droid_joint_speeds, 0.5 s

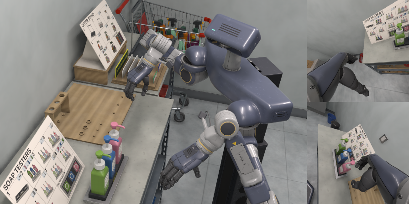R joints 65 97 -46 130 95 -94 49, 347 -169 349, 1 0 -100, 95 31 1, 42, tips 15 18 124, 24 76 125, 6 76 125, -10 40 66, -21 39 59. L joints 80 81 -31 116 87 -115 26, 348 350 381, 0 0 -100, -100 0 0, 96, tips 15 12 123, 21 -106 124, 4 -106 125, -13 -107 122, -28 -104 102. Torso joints 640. Base. Camera 745 1159 1286, -27 -77 -57, -95 29 6

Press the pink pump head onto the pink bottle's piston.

[0.07, -0.03, 0.10, 0.08, 0.08, -0.04, 0.02, 0.56, 0.000, 0.000, 0.000, 0.000, 0.000, 0.000, 0.000, 0.000, 0.000, 0.000, 0.000, 0.000, 0.000, 0.000, 0.000, 0.00, 0.00, 0.00, 0.00, 0.00, 0.00, 0.00, 0.00, 0.000, 0.000, 0.000, 0.000, 0.000, 0.000, 0.000, 0.000, 0.000, 0.000, 0.000, 0.000, 0.000, 0.000, 0.000, 0.000, 0.000, 0.000, 0.000]
